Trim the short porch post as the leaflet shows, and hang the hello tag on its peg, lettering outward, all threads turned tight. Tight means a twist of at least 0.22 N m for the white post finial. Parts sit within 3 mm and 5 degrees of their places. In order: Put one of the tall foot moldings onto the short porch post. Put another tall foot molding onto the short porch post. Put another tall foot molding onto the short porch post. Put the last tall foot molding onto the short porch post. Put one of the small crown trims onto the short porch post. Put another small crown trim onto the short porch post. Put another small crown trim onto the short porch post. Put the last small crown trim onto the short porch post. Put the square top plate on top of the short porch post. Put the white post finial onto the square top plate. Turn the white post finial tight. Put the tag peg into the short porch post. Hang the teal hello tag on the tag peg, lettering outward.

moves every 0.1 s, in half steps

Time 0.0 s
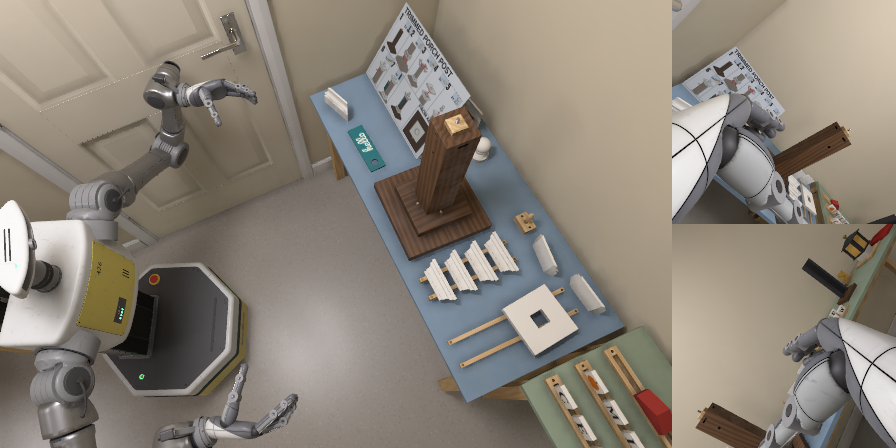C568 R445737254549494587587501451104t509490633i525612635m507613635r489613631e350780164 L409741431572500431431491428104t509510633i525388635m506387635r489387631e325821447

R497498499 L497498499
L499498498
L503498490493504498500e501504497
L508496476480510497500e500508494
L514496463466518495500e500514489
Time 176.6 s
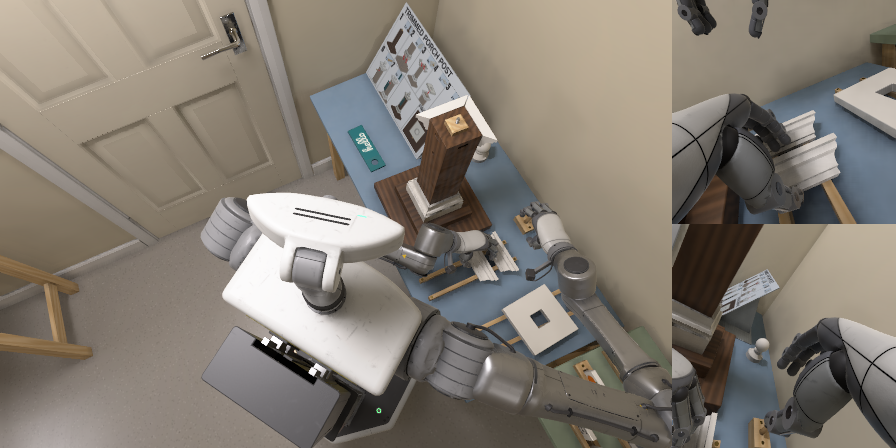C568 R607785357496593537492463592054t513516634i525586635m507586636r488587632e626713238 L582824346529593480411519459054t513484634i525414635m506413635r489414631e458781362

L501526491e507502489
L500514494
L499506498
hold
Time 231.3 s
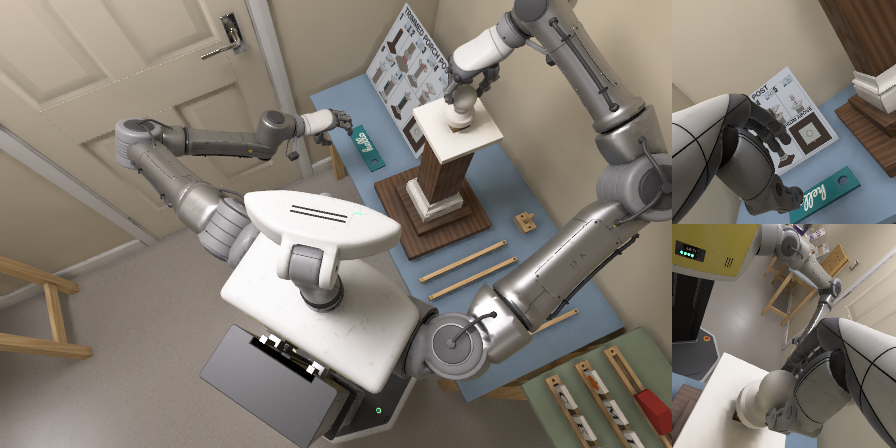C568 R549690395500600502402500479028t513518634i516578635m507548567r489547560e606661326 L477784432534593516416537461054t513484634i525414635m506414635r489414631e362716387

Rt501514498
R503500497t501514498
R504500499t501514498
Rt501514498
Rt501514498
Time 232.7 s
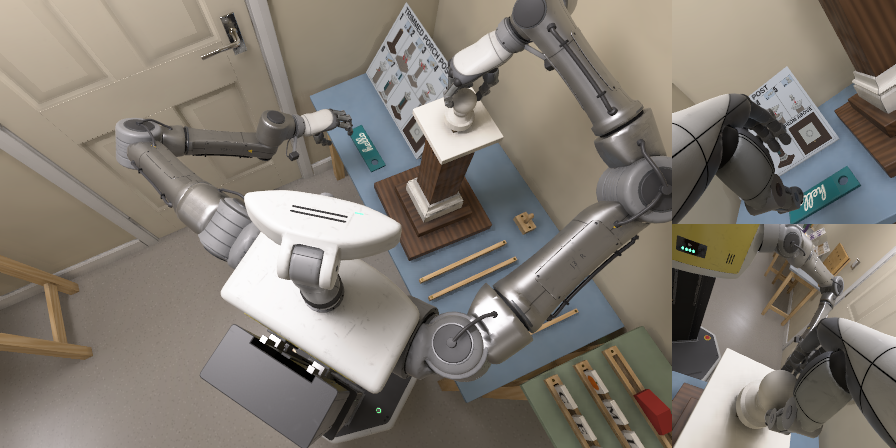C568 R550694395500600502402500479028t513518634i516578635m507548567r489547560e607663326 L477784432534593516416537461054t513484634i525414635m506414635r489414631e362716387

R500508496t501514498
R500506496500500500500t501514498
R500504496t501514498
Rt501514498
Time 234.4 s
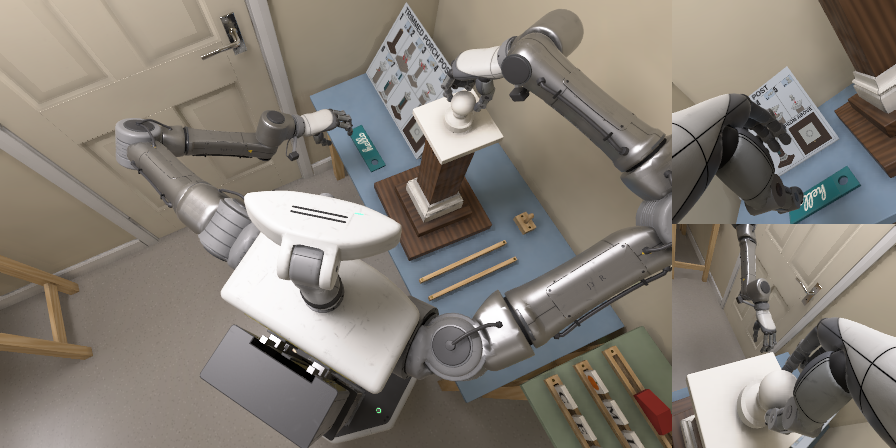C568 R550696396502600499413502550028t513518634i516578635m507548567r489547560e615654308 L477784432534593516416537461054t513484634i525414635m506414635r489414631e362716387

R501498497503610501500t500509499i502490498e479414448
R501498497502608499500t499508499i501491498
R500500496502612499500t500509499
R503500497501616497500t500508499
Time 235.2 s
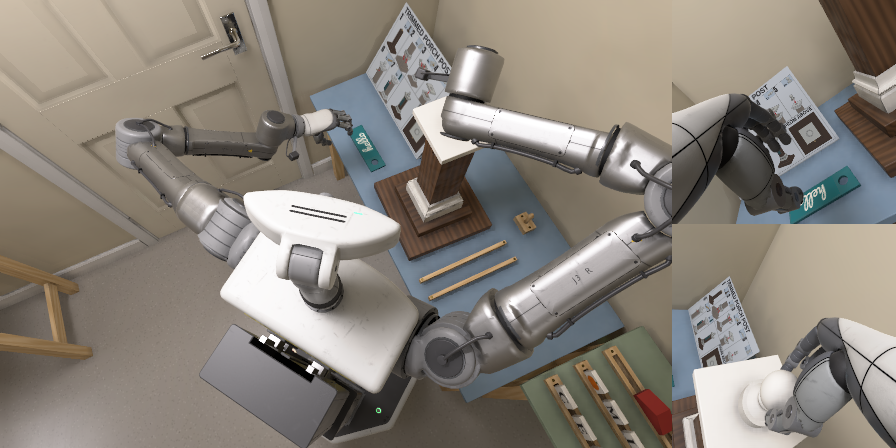C568 R550696397500600499541501591030t513518634i517580636m507548567r489547560e601631307 L477784433534593516416537461054t513484634i525414635m506414635r489414631e362716387

R504500492499422498500i499500500
R504498492500396500500t500497500i500501500e552546468
R502498495501388502500i500502500
R499498496503388501500t500499500e544574505
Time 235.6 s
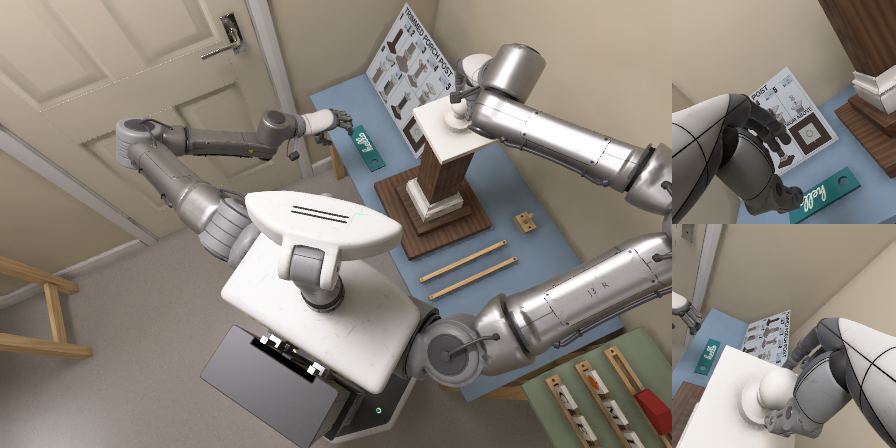C568 R550696396501600498475502597034t513515634i516583636m507548567r489547560e610640301 L477783432534593516416537461054t513484634i525414635m506414635r489414631e362716387

R497498499503390501500e542606538
R501498497501388502500i500501500m500499503r500499502
R503500497499386503500t501504500i500496500m500499513r500497511
R500498494499382503500t501505500i500495500
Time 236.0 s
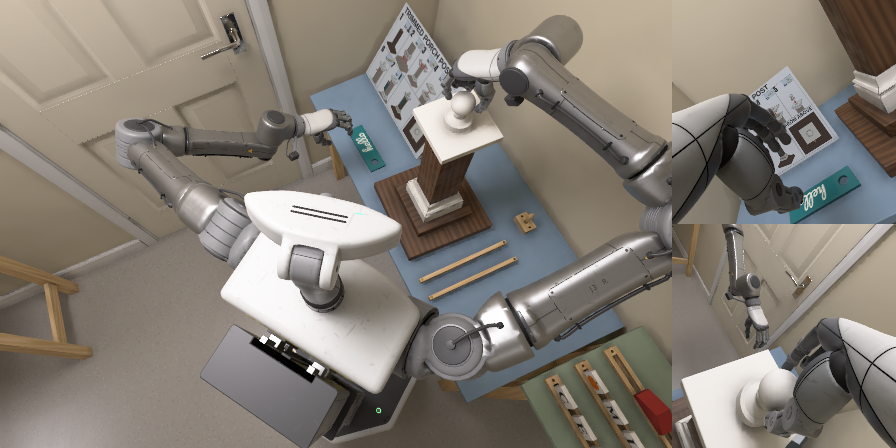C568 R550696396502600501412501548033t513516634i516583636m507547572r489545564e615658310 L477784433534593516416537461054t513484634i525414635m506414635r489414631e362716387

R497498492498388501500t501505500
R498498494498404501500t500499500i500499500e454532583
Rt500504499i500495499
R499498496498512501500t501510498i501490498m500500497r500500497
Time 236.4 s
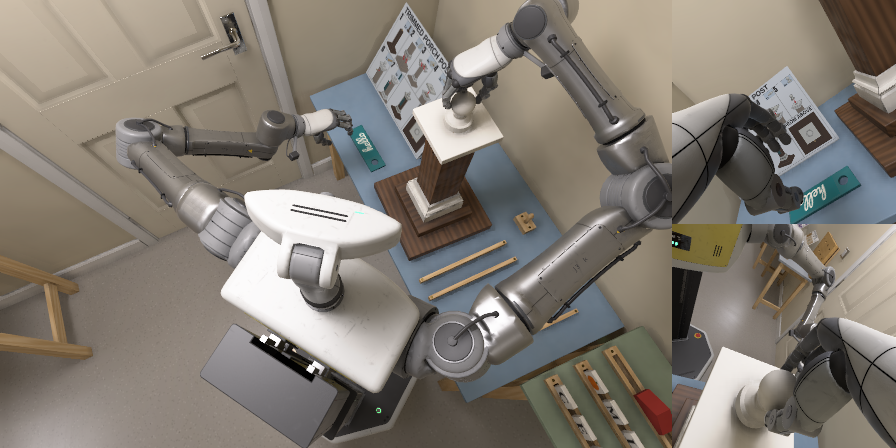C568 R550696396500600502401500487030t513517634i516580636m507547580r489544571e609666324 L477784433534593516416537461054t513484634i525414635m506414635r489414631e362716387

R500498496497566499500t501515498i501487497
R502498495499598498500t501515498m500500496r500500497e534462426
R500496496500612500500t501514498i501488498m500500497r500500497
R499496496501616502500t501513498i502487498m500500497r500500497
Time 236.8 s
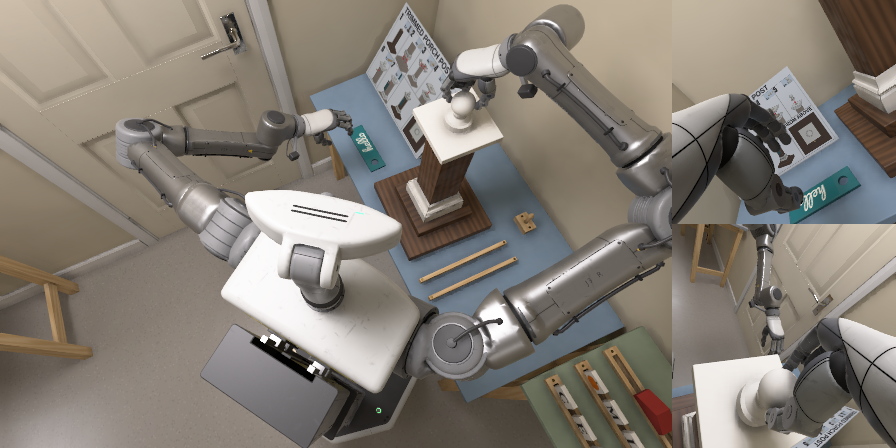C568 R550696396502600500412502548028t513519634i516579635m507547576r489544567e615658311 L477784432534593516416537461054t513484634i525414635m506414635r489414631e362716387

R499498496503614501500t501513498m500500497r500500497
R499498496502612499500t501513498m500500497r500501497
R499498496502614499500t500513498m500500497r500501497
R499498496502616499500t500513498m500500497r500501497e459442515
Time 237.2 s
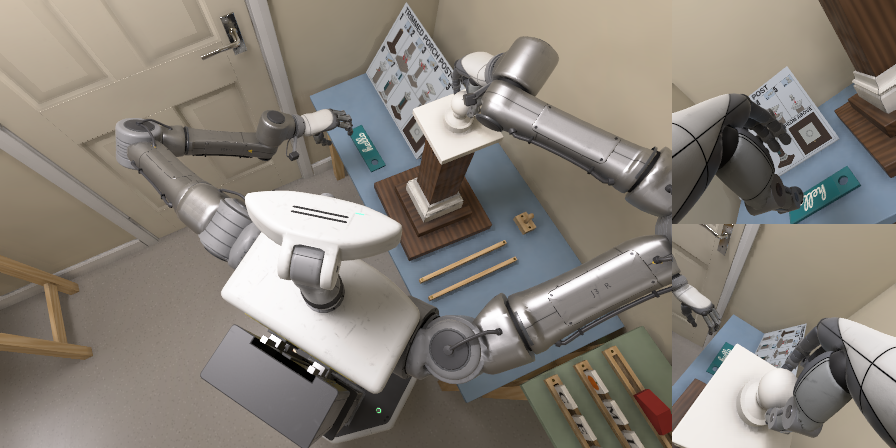C568 R550696396501600498476502597028t513519634i517579635m507547572r489545563e613646303 L477784432534593516416537461054t513484634i525414635m506414635r489414631e362716387

R499498496502612499500t500508499i500492499m500500499r500500499
R499498496501596497500t500501500i500499500m500500501r500499501
R499498498501560497500t500499500i501500500m500500502r500499502
R499498498501500497500t500499500i501500500
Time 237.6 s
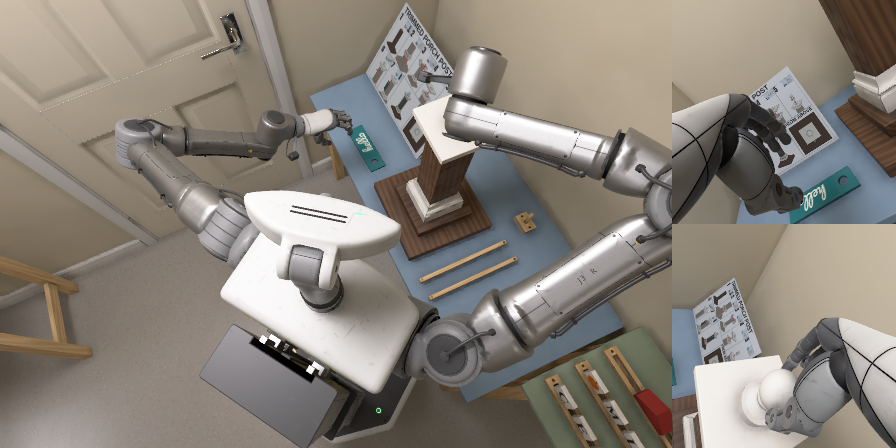C568 R550696396500600499541501591029t513518634i517581636m507547572r489544563e604637309 L477784432534593516416537461054t513484634i525414635m506414635r489414631e362716387

R500498496499446498500t500499500i500501500e530522478
R504500492500408500500t500499500
R504500492500390500500t500497500i500502500
R500498496503386501500t500498500
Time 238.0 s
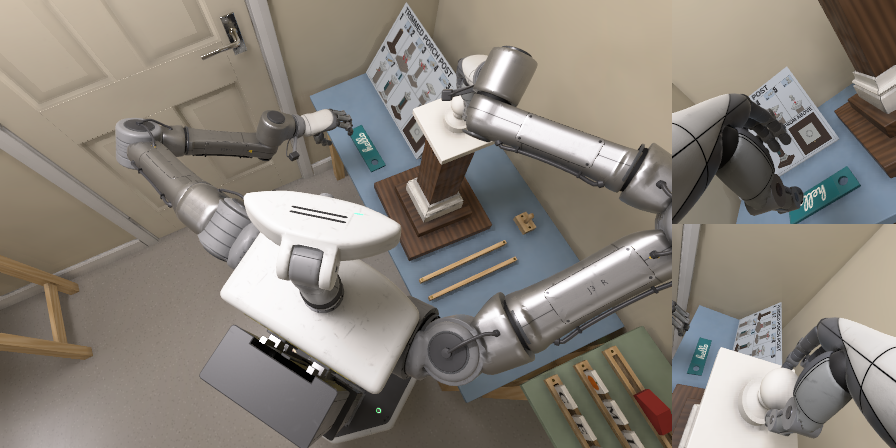C568 R550696396501600498496502600031t513517634i517583636m507547572r489544564e612644303 L477784432534593516416537461054t513484634i525414635m506414635r489414631e362716387

R497496499503390501500t500499500e530570512
R499496498501390502500
R500500496499386503500t500502500i499498500m500500508r500499508
R500498496499382503500t501505500i499495500
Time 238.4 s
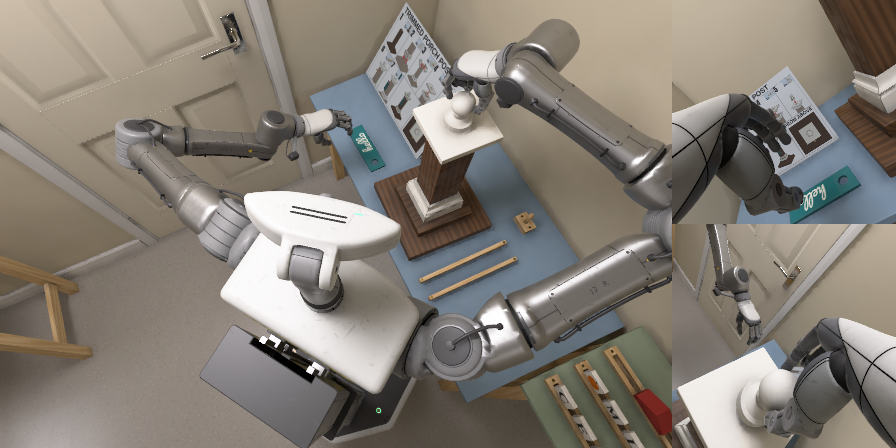C568 R550696396502600501418501557033t513516634i517583636m507547574r489543566e616658309 L477784432534593516416537461054t513484634i525414635m506414635r489414631e362716387

R500498496499384503500r500500506
R500498494499398503500t500499500
R498498494498422501500t500504500i501494499e458520566
R498498494497480499500t500510499i501490498m500500497r500500497
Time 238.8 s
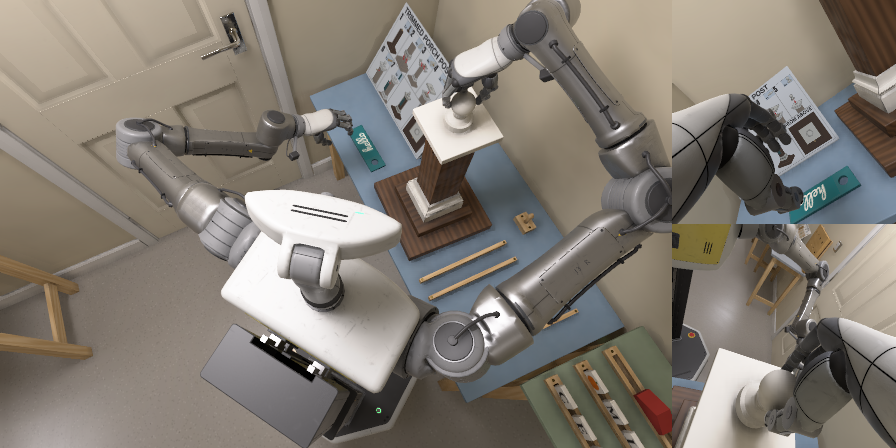C568 R550696395500600502401500489030t513517634i516580636m507547580r489543572e609667325 L477784433534593516416537461054t513484634i525414635m506414635r489414631e362716387

R499498496497540499500t501515498i502487498
R502498495500584500500t501515498i501490498m500500496r500500497
R503498497500608500500t501516498i501489498m500500497r500500497e536458419
R500498496500614500500t501515498i501488498m500500497r500500497
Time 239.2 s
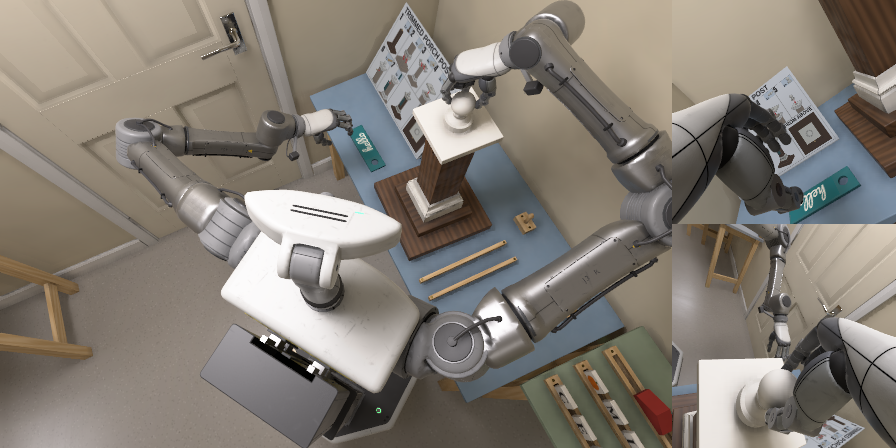C568 R550696396502600500408502539028t513519634i516579635m507547576r489543568e615661314 L477784432534593516416537461054t513484634i525414635m506414635r489414631e362716387

R499498496503614501500t501513498i501486498m500500497r500500497
R499500498503614501500t501512498i502487498m500500497r500501497
R499500496503612501500t500510498i501489498m500500497r500501497
R499500496502614499500t500508498i501491498m500500497r500501497e467442504
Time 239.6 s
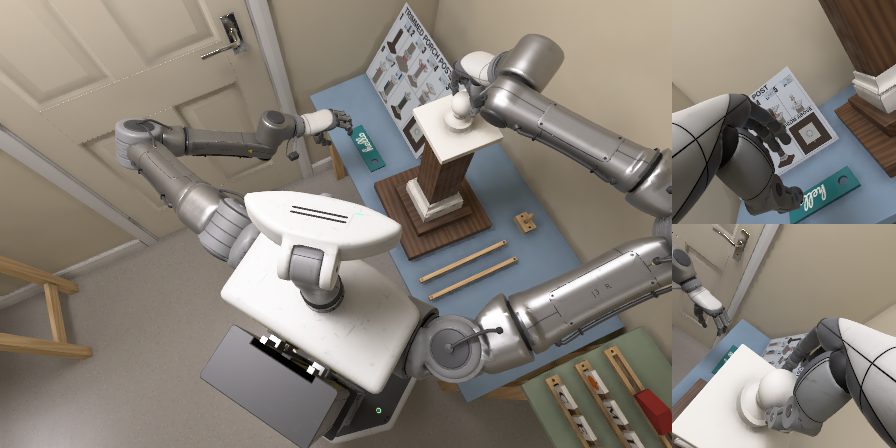C568 R550696396501600499466502594028t513520634i516579636m507547572r489544564e614649303 L477784432534593516416537461054t513484634i525414635m506414635r489414631e362716387

R499500498501616497500t500507499i500492499
R499498498501606497500t500503500i501496500m500500501r500500501
R501498497501586497500t500500501i501500500
R501498497501530497500t500499500
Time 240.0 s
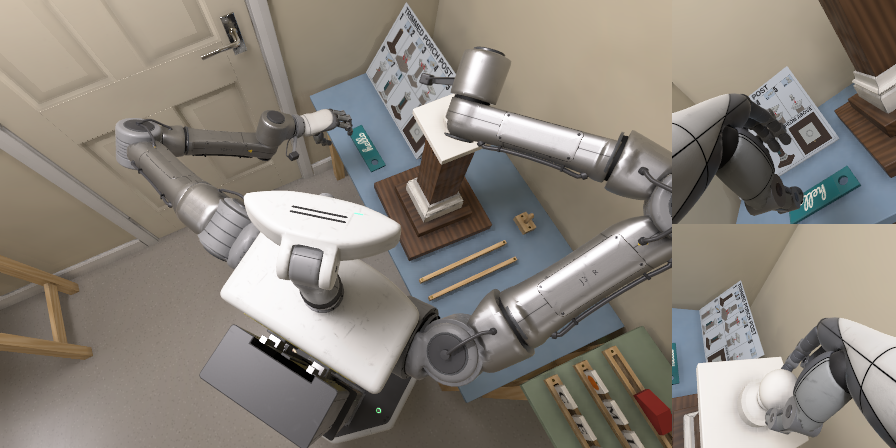C568 R550696396500600499533501594029t513519634i516580636m507547571r489545563e605639310 L477784432534593516416537461054t513484634i525414635m506414635r489414631e362716387

R500500496499470498500i500501500e515512488
R502500493500422500500t500499500
R502498493500394500500t500498500i500502500
R500498496501386502500t500497500i500503500
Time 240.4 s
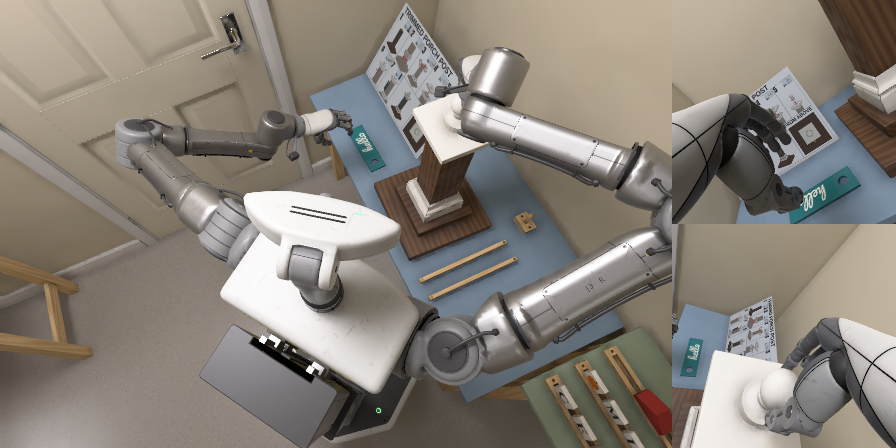C568 R550696396502600498495502600032t513517634i516583636m507547572r489545564e611645305 L477784432534593516416537461054t513484634i525414635m506414635r489414631e362716387

R499498498501386502500t500498500i500503500e534562500
R499498498501386502500i500502500m500500501r500500501e525576527
R499498496501386502500t500501500i499499500m500500507r500499506
R500498496501384502500t501505500i500495500m500500508r500499508
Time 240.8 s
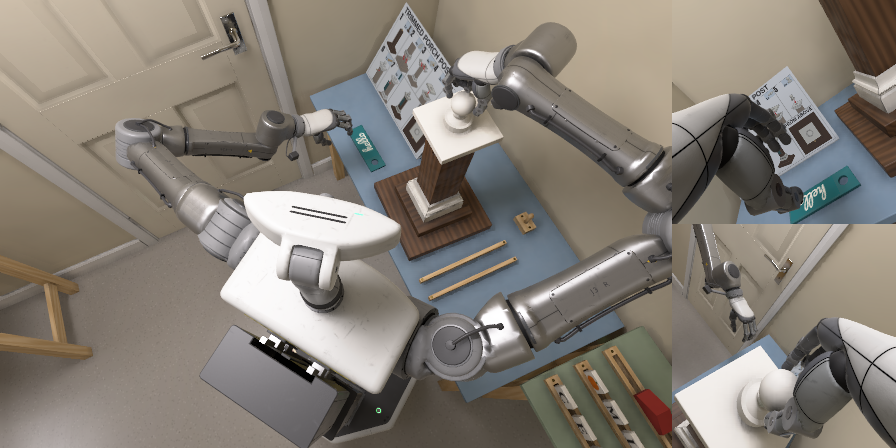C568 R550696396502600500423502564035t513515634i516585636m507547574r489544566e616658308 L477784432534593516416537461054t513484634i525414635m506414635r489414631e362716387

R500498494499382503500i500494500
R500498494497392503500t501504500
R498498494498408501500t500500499e452526579
R498498494498438501500t500505499i500493499r500500499
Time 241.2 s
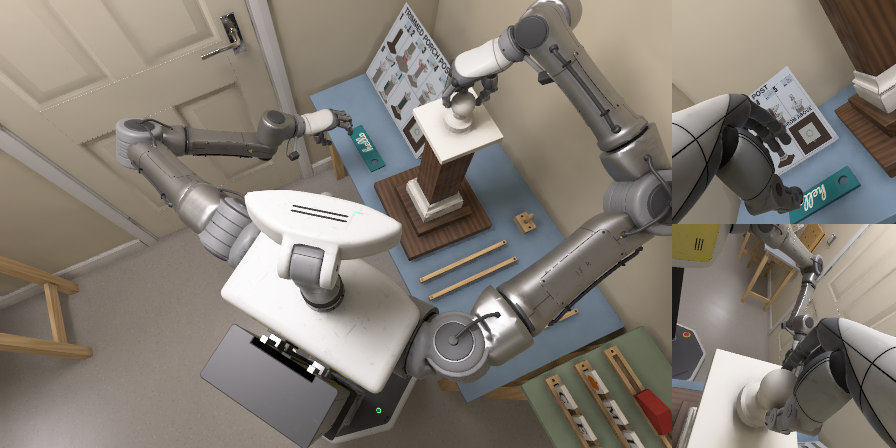C568 R550696395500600502400500492030t513518634i516581636m507547580r489544572e610668324 L477784433534593516416537461054t513484634i525414635m506414635r489414631e362716387

R498496494498470501500t500510499i501489498m500500497r500500497
Rt501515498i501487497
R500498496t501515498i502489498m500500496r500500497
Rt501516498i501488498m500500497r500500497
